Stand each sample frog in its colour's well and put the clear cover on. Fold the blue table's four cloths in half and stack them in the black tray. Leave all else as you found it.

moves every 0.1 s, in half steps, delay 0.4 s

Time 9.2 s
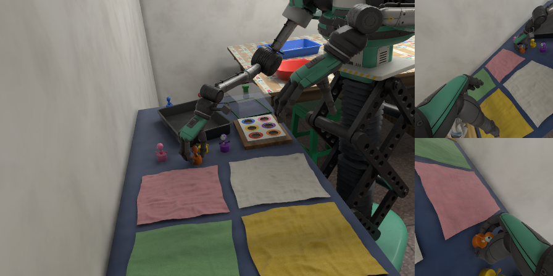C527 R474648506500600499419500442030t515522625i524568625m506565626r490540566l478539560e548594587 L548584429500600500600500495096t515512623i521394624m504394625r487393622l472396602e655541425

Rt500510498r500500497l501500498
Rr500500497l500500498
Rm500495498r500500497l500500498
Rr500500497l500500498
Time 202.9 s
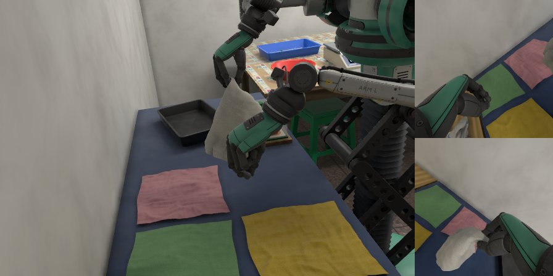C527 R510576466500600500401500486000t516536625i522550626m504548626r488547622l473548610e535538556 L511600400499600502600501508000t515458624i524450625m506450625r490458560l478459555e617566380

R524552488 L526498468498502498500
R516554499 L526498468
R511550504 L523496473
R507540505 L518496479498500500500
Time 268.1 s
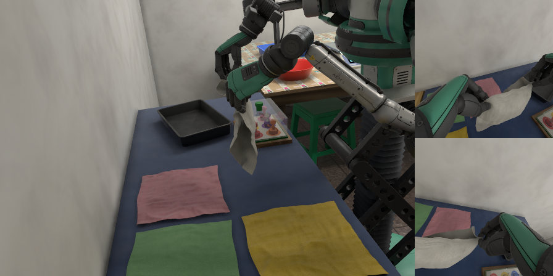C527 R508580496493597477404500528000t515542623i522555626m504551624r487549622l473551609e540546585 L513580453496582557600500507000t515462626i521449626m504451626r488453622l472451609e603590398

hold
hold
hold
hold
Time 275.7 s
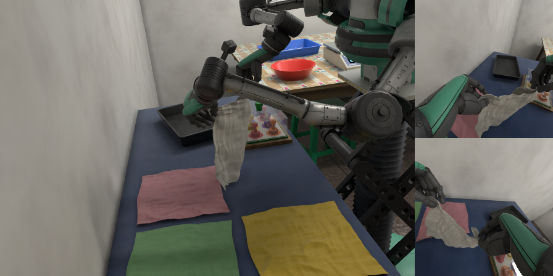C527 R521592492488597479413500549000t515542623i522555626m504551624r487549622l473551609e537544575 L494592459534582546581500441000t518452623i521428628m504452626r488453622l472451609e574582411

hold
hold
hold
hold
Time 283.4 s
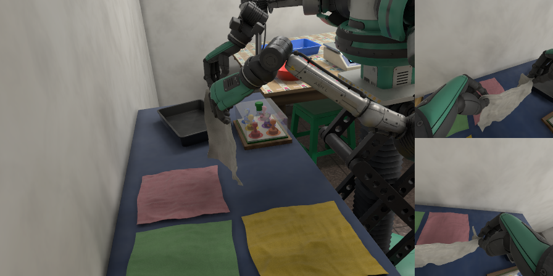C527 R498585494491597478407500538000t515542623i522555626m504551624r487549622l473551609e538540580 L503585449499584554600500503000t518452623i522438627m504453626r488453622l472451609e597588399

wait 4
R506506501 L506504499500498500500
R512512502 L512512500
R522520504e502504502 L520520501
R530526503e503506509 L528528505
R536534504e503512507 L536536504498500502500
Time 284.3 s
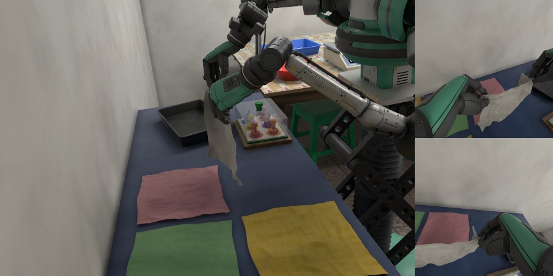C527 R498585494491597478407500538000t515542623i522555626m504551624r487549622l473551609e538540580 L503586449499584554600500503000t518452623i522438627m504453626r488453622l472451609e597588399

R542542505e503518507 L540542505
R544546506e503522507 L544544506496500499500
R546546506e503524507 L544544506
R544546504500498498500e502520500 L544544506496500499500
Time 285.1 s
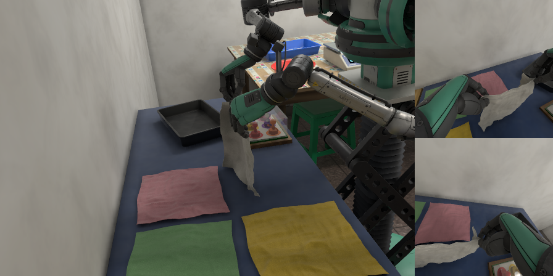C527 R510597495491597478407500538000t515542623i522555626m504551624r487549622l473551609e539545582 L515598451498585552600500503000t518452623i522438627m504453626r488453622l472451609e613591397

R546546506502498498500 L545544508496500499500
R544546504 L544544506494500499500
R544546504e501520492 L544546506
R544544506500498500500 L544544506496500499500
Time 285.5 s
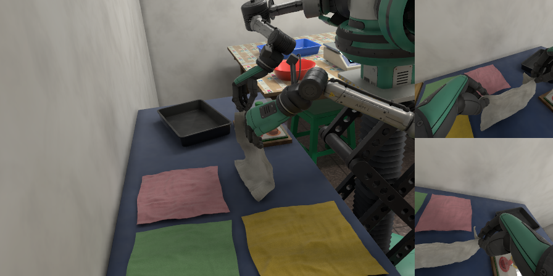C527 R519606496491597478407500537000t515542623i522555626m504551624r487549622l473551609e540550582 L524607452498587550600500503000t518452623i522438627m504453626r488453622l472451609e624592398

R544544506502498500500 L546544506496500499500
R546546506 L546544506494500501500
R546546506 L543544507
R544546506500498498500 L543544507496500499500
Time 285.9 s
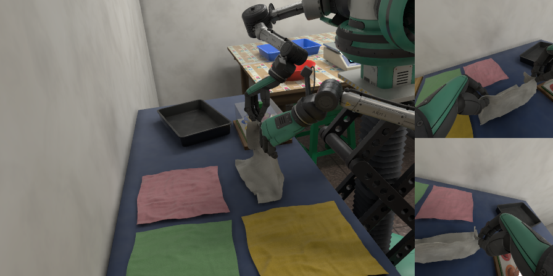C527 R528616497492597479407501536000t515542623i522555626m504551624r487549622l473551609e540555581 L533616453499588547600500503000t518452623i522438627m504453626r488453622l472451609e635591399

R544546506e506526487 L544544506496500499500
R544546504502498500500e503524484 L544544506494500499500
R544544506502498500500 L544544506494498499500
R544542506 L543540507494500499500
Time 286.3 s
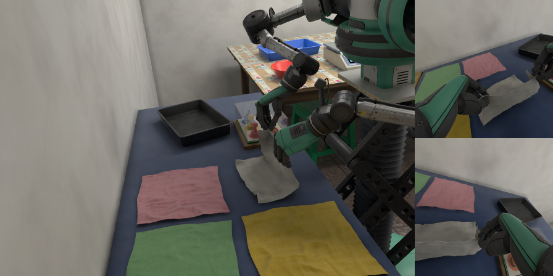C527 R537625498492598479406500535000t515542623i522555626m504551624r487549622l473551609e541561579 L542625454498590545600500503000t518452623i522438627m504453626r488453622l472451609e646589402

R542538505 L541536507496500499500
R536532504 L535530506496500499500
R532528503 L532528503496500499500
R526522502 L528522503
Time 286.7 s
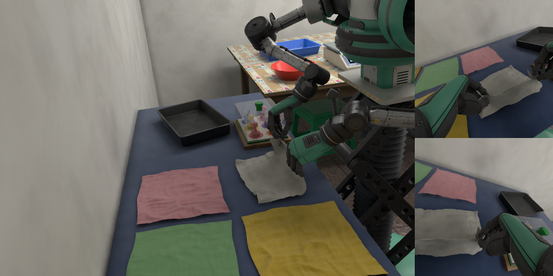C527 R546634499493598480406500534000t515542623i522555626m504551624r487549622l473551609e542566576 L550634455499591541600500504000t518452623i522438627m504453626r488453622l472451609e655587405

R522516502e504510490 L522516502498500500500
R516510503e501504492 L516510503498500500500
R510508502 L510506502
L506504501
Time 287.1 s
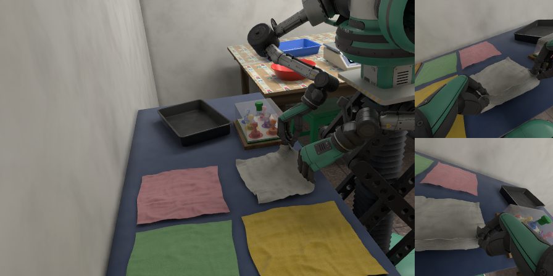C527 R553641500493598480406500533000t515542623i522555626m504551624r487549622l473551609e545572574 L558640456499592539600500503000t518452623i522438627m504453626r488453622l472451609e661584408

R502502500
hold
hold
R504500501t500501499i499499499m500504501r500504501l499504501 L504502501t497513502i499507498m501489500r500490501l500490501
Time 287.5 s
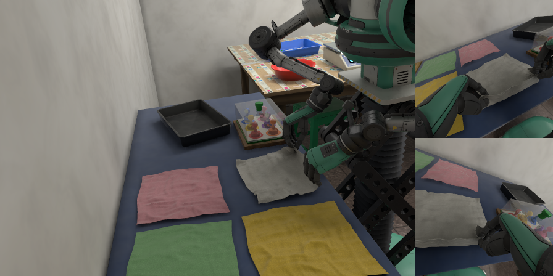C527 R557643500493598480406500533000t515542623i522555626m504551624r487549622l473551609e545573572 L561643456499593538600500503000t518452623i522438627m504453626r488453622l472451609e664582410

R508502501t500484503i500515502m500515503r499520503l496517503 L508504501t496521502i499501497m501481499r500486500l500486501
R510504502t500464503i500527502m500533503r498538501l497533501 L510506502t496529501i498492498m502472500r500483500l500485500
R510506502t500461500i500530500m500533500r500538499l500534497 L510504502t499522499i499484499m500480499r500485499l500486500
R508504501t500474498i499522498r502524497 L508502501t501515499i500482500m499486500r500485500l500484500
Ri500514498m500513498r502510498l502513496 L506500501t501512500i501483500m499489500r500484500l500482500
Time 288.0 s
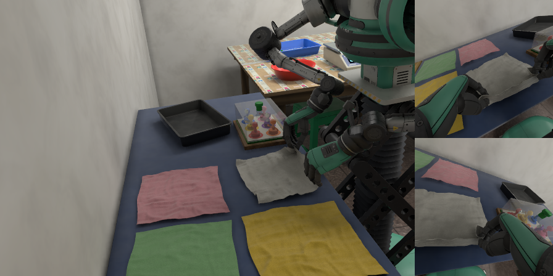C527 R557644500493598480406500534000t515542623i521555625m504552624r487550622l472552610e545574572 L562643456499593538600500503000t518454623i522439627m504451625r487450622l472448609e665582410

R502498500i500507499l502507498 Lt500513501i501483501m500486501r500481500l500481499
Lt500514500i500485500m500486500r500481500l501484497
Rt500499500m500501500 Lm500491500
R500500500 Ll501496498
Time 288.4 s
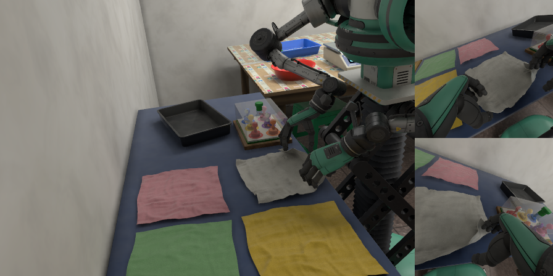C527 R559645500493598480406500533069t515503625i521587626m504588626r487592623l470589609e546575572 L564644456499593538600500503043t515483624i520427625m504423624r487429622l472428610e666581410

Lt500502500
hold
hold
R500492500 L498496500
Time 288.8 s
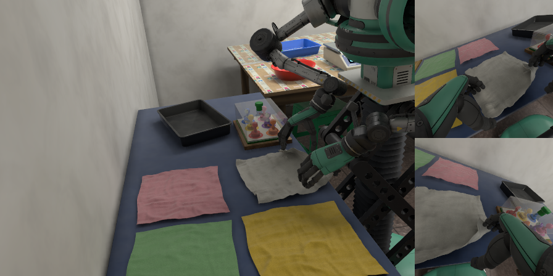C527 R559644500493598480406500533079t515500624i521594625m504594625r488594622l473594607e546575572 L564644457499593538600500503077t515499624i521407625m504407625r487406622l473408608e666581410

R500484500 L494492499
R500472500 L490486498
R498462500 L486480498
R489452502500498500500e489476506 L480476497
R481450503500496500500e484466511 L474474496
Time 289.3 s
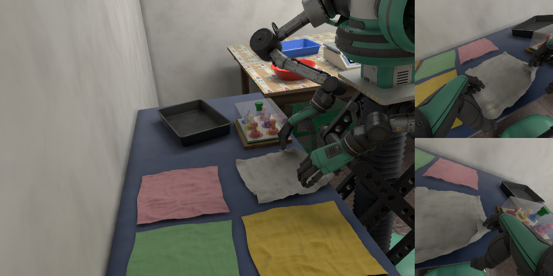C527 R559644500493598480406500533080t515499624i521594625m504594625r488594622l473594607e546575572 L564644457499593538600500503080t515501624i521406625m504406625r487405622l473408608e666581410

R477462504502490500500 L474476498496500501500
R477478502506484501500 L476478498492498501500
R477488504506478501500 L480482499488498500500
R475490506506478501500 L480484499486498500500
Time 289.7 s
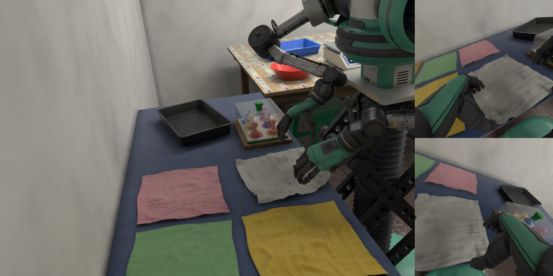C527 R558636500493598480405500533080t515499624i521594625m504594625r488594622l473594607e545572573 L561640456499593538600500503080t515501624i521406625m504406625r487405622l473408608e665582409

R469492505506478501500 L478486498486500500500
R467494504506478501500 L474484498486498502500
R465496504506476501500e496458526 L472484497486498502500
R464494506506476501500 L474484498486498502500
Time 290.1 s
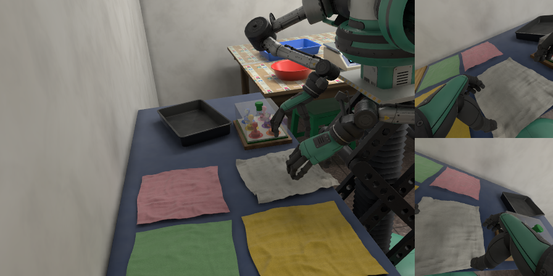C527 R554632501495598482402499522080t515499624i521594625m504594625r488594622l473594607e542566577 L556636455498595532600500504080t515501624i521406625m504406625r487405622l473408608e661586409

R464494506506478501500 L474484498486500500500
R466494506504478501500 L474486498486500500500
R469494505504480501500 L476486498488498500500
R473496505504484501500 L478488496490498500500
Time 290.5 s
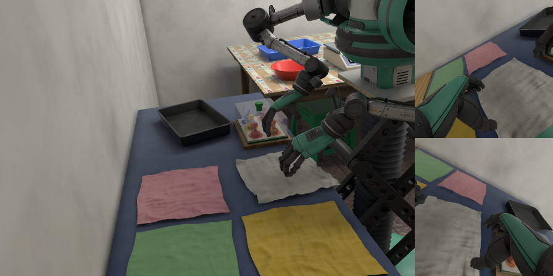C527 R547631502497599486400498506080t515499624i521594625m504594625r488594622l473594607e542559582 L551633454497597522600502505080t515501624i521406625m504406625r487405622l473408608e656591411

R479496504504486501500 L482490497492498501500
R483498503502488500500 L486492498492500501500
R487498502502492500500 L492494499
R492498501502496500500 L494496499496500499500
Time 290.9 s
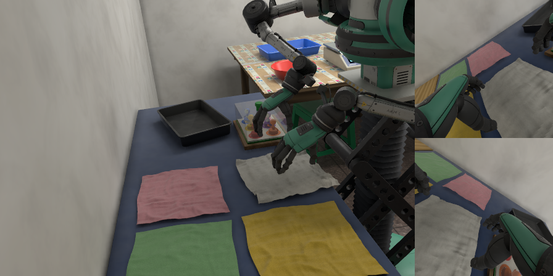C527 R540629504499599489400498491080t515499624i521594625m504594625r488594622l473594607e542552587 L546630453497599513600502506080t515501624i521406625m504406625r487405622l473408608e648596412

hold
hold
R500500500
hold
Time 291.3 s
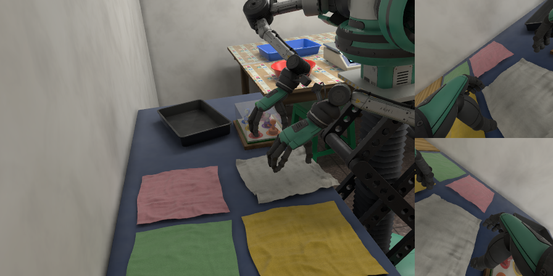C527 R537629505499600491401498484080t515499624i521594625m504594625r488594622l473594607e543549590 L543629453497600509600503507080t515501624i521406625m504406625r487405622l473408608e644598412

hold
R500506500500498500500t500507500i500495500m500495500r500496500l500495502e497494495 L502506500t500494500i500507500m500505500r500504500l499504501
R500514498500496500500e497500493 L504514499500498500500r500509500
R501522496502494500500t500506500i500495500m500495500r500496500l500495501 L509524497500496498500t500494500i500507500m500505500r500504500
R501532496502494498500t500504500i500495500m500495500r500496500 L511530496500494498500t500498500i500502500m500501500r500504500
R499540494504492499500t500504500i500498500m500499500r500495500 L515538494498492498500t500494500i500504500m500502500l499497499
R499546494504490499500t500509500i500496500m500498500 L515544494498490498500t500498500i500501500m500502500r500501500l499496499
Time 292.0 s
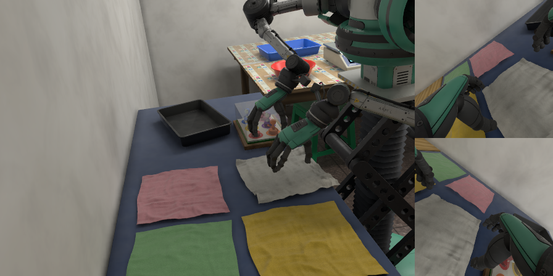C527 R537630505499600491401498483077t515501624i521593625m504593625r488593622l473593608e543548590 L543629453497600508600503507077t515500624i521408625m504407625r487406622l473410609e644598413

R501546494504490499500t500501500i500499500m500498500e497518483 L515548494498492498500t500497500i500502500r500501500l499497499
R501544496t500498500e497516483 L511546496500494498500t500500501i500499500m500502500l499497499
R500540498500496500500 L509542497500496498500t500500501
R500534498500498500500 L504534499t500501500
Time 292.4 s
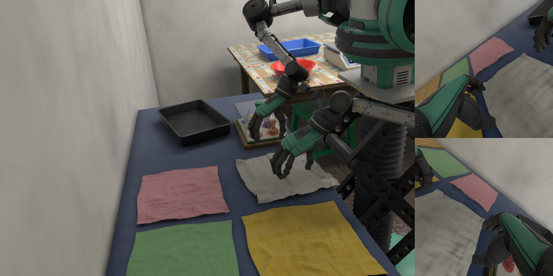C527 R537636504500600493402499479064t515508624i521586625m504587625r488587622l473587609e542551588 L545635452498600508599502510065t515493624i521415625m504412625r487413622l473415610e647598414

R500528500 L502528500t500500499
R500522500 L500522500
R500516500 L500516500
R500510500 L500510500
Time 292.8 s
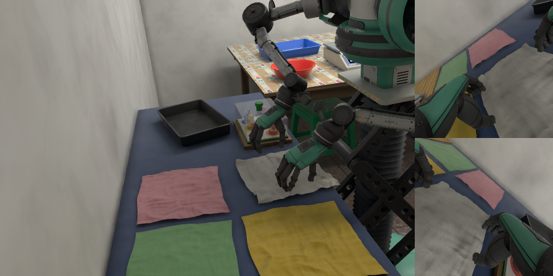C527 R537644503501600495403500474061t515509624i521585625m504585625r488586622l473588609e542555584 L548644451499600507599500515062t515492625i521415625m504414625r487414622l473415610e650598417

L500506500
hold
hold
hold
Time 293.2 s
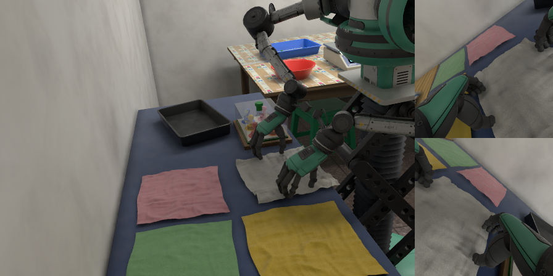C527 R537649503502600495403500474062t515509624i521585625m504585625r488586622l473588609e542558583 L548649451499600507599500515062t515492624i521415625m504414625r487414622l473415610e651598418

R500500500
R500504500 L500502500
R500506500 L500506500
R500506500 L500508502
R500506500 L500506502
R502508500 L500506500
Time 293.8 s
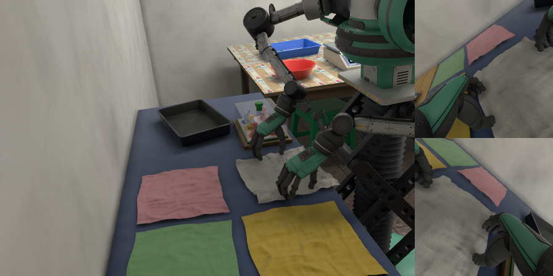C527 R537650503501600495403500474062t515509624i521585625m504585625r488586622l473588609e542558583 L548650451499600507599500515062t515492624i521415625m504414625r487414622l473415610e651598418

R502508500 L502508500
hold
Lm500500501
hold
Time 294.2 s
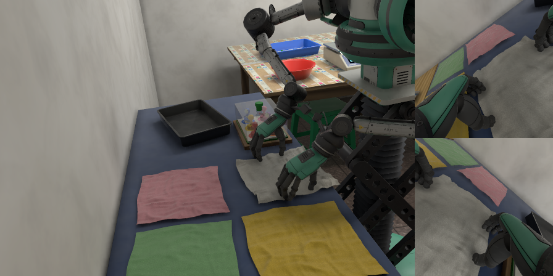C527 R537651503501600495403500474061t515509624i521585625m504585625r488586622l473588609e542559583 L547651451499600507599500515062t515492624i521415625m504415625r487414622l473415610e651598418

hold
Rm500501501 Lt500500501
Lm500500502
hold
Rt500499501 L502506500
Lm500499501
R502506500500500500500 L502508500500500500500
R502508502500500502500 L502508500500500502500
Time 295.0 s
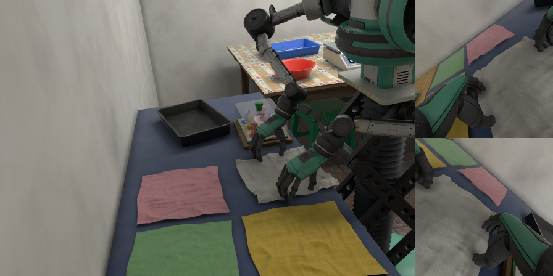C527 R537651502501600495403499474062t515509624i521585625m504585625r488586622l473588609e542559583 L547651451498600507599501515061t515492625i521415625m504415625r487414622l473415610e651598418

Rt501498500
R502506502 L502506500500500500500
Lm501499500
Lt501501499
Rt501497499
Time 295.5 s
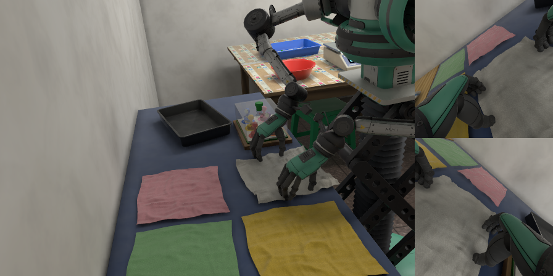C527 R537651502500600495403499474061t515509625i521585625m504585625r488586622l473588609e542559583 L548651451496600507599502515061t515491625i521415625m504415626r487414622l473415610e652598419

Lm500499499
L500506500
R500506500
hold
Lt501501501
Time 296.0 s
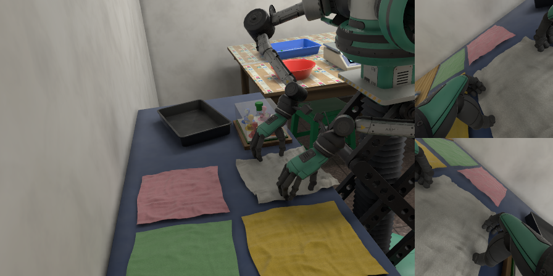C527 R537651503500600495403499474061t515509625i521585625m504585625r488586622l473588609e542559583 L548651451497600507599502516061t515491624i521415625m504415626r487414622l473415610e652598419

hold
Rt500505500i500495500m500495500r500495500l500494500 Lt501494501i500506501m500505501r500505500l500499499
Rt500506501 Lt500495500i500506500l500499499
Ri500495500r500495500l500495500 L500506500500500500500i500505500m500505500r500505500
Ri500495500m500499500r500495500l500495500 Li500505500m500505500r500505500
Ri500495500m500501500r500495500l500495500 Li500505500r500505500l499497498
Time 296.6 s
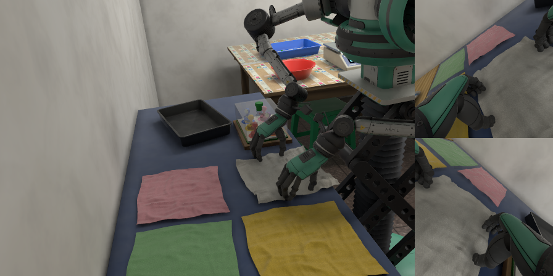C527 R537651502500600495403498474062t515508624i521585625m504585625r488586622l473588609e542559583 L548651451497600507599502515062t515492624i521415625m504414625r487414622l473415610e652598419

Rt501499500i500495500r500495500l500495500 Lt501495500i500505500m500505500r500505500l499496498
Ri500495500r500495500l500495500 Lt501494500i500505500m500506500r500506500l499492498
Ri500495500r500495500l500495500 Li500505500m500501499r500506500
R500504502i500495500r500494500l500495500 Li500505500r500506499
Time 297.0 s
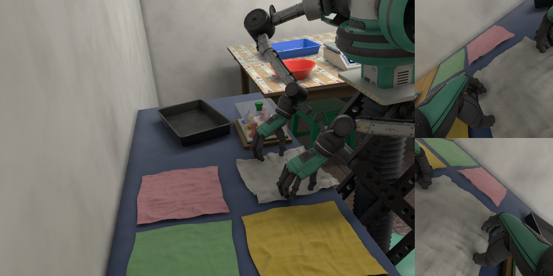C527 R537651502500600495404499474056t514510625i521579625m504583625r488579622l473580609e542559583 L548651451497600507599502515057t514491624i521422625m504416626r488420622l474417611e652598419

Ri500495500r500494500l500495500 Lt500499500i500505500r500506500
R500506502i500495500r500494500l500495500 Li500505500r500505500
Ri500495500r500494500l500495500 Li500505500r500505500
Ri500495500r500494500l500495500 Li500505500r500506500
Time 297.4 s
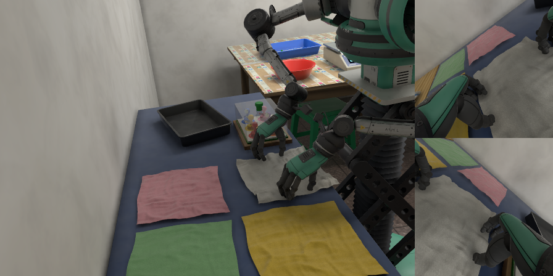C527 R537651502500600495403499474053t515509625i521572625m504583625r488573622l473573609e542559583 L547651451497600507599502515051t515490624i521429625m504418626r488428622l473411609e652598419

Ri500495500r500494500l500495500 Li500505500r500505500
Ri500495500r500494500l500495500 Li500505500r500505500
Ri500495500r500494500l500495500 Li500505500r500506500
Ri500495500r500494500l500495500 Li500506500r500506500
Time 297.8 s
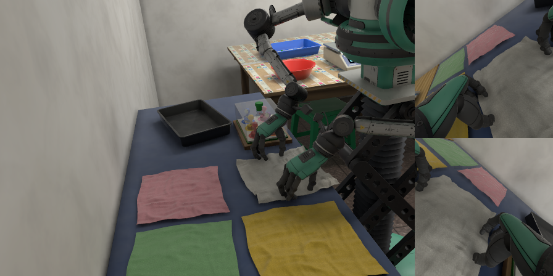C527 R537651503500600495404499474050t515510625i521566625m504583625r488565622l473567609e542559583 L548651451497600507599502515048t514489624i521435625m504418625r488434622l472410609e652598419

Ri500494500r500494500l500495500 Li500506500r500506500
Ri500494500r500494499l500495500 Li500506500r500506500
Ri500494500r500494499l500495500 Li500506499r500506500
Ri500494499l500495500 Li500506498r500506499
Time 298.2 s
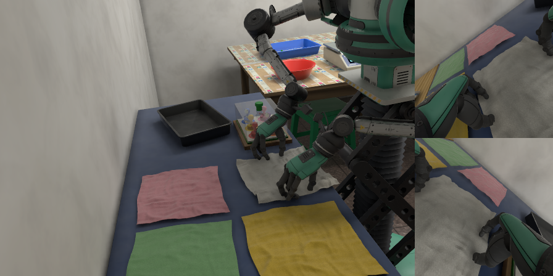C527 R537651503500600495404499474047t515510625i521559626m504583625r488557622l472560609e542559583 L548651451497600507599502516045t514489624i521441626m504418625r488441622l472410609e652598419

Rt500506500m500499500r499502501l500498500 Lt501493500i500503499m500501500r500490499
Rt500513499i500496498m500497500r500513500l500511500 Lt501487499i500503499m500503500
Rt501519498i499494498m500495500r500512500 Lt501481498i499506498m500504500l500501500
Rt501523497i499493497m500493499r500507500l501508500 Lt502480498i499506498m500505500r500497501
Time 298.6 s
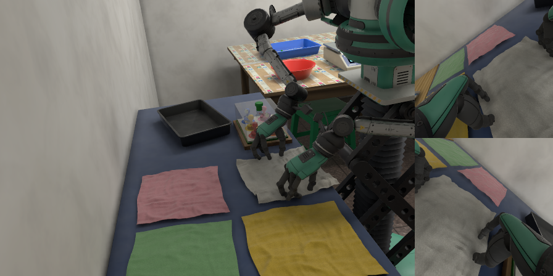C527 R537651503500600495404499474043t515510625i521553626m504583625r488549621l472554609e542559583 L548651451497600507599502516041t514489624i521449626m504418625r488449622l472410609e652598419

Rt501518497i499493497m500492499r500500501l501500500 Lt501484498i500506498m500506500r500502500l500501500
Rt501510498i500495498m500492499r500497500l500496500 Lt501490498i500505498m500507500r500504500l500502500
Rt501506499m500492500r500496500 Lt500492498m500508500r500505500
Rt501506499l500497500 Lt500492498r500504500
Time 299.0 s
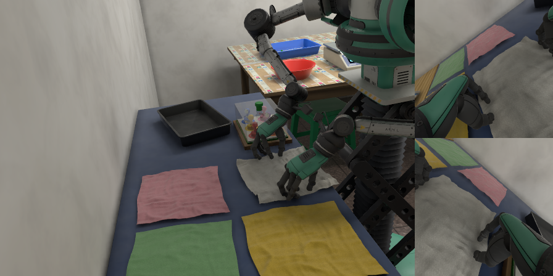C527 R537651503500600495404499474032t515517624i521547624m504583625r488558621l472560609e542559583 L548651451497600507599502515031t515483624i520454624m504419625r488440621l472410609e652598419

R504504501t501507498m500493499r500497500l500497500 Lt500491498m500507499r500503500l500501500
Rt501508498m500492499r500497500l500497500 Lm500506499r500502500l500502500
Lt500491498m500506499r500502500
Rm500494500r500498500l500498500 Lt500491498l500501500
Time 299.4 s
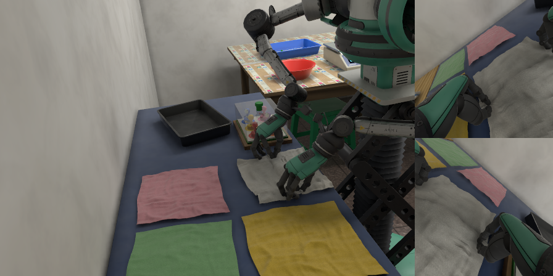C527 R536651502499600494404498474013t516532622i521542623m504578625r488557622l472559609e542560583 L547651451496600507599503515016t516471623i521457623m504423625r488443622l472413609e652598419

Rt501508498m500494500r500498500 Ll500501500
Rl500498500 Lt500490498m500504500r500501500
Rt501508498 Ll500501500
Rt501508498r500499500 Lt500490497r500502500l500501500
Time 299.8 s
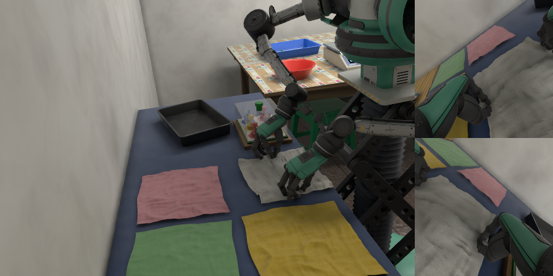C527 R536651502499600494404498474010t515533622i521542623m504574624r487553622l472555609e542560583 L547651451496600507599503515013t516470623i521457623m504427625r488447622l472415609e652598419

Rm500495499 Lm500504499l500501500
Rt501504499i500501500r500503500l500503500 Lt500493498i500499500m500503500r499497501l500502500
Rt500495501i500514503m500498500r500511500l499511501 Lt499502500i501486503m500501500r499489501l500505500
Rt500488502i500527503m500501501r500523501l500520500 Lt499509501i500476503m500498501r500484500l500506500
Rt500486502r500517500l501517500 Lt499511501i500473501r501482500l500505500
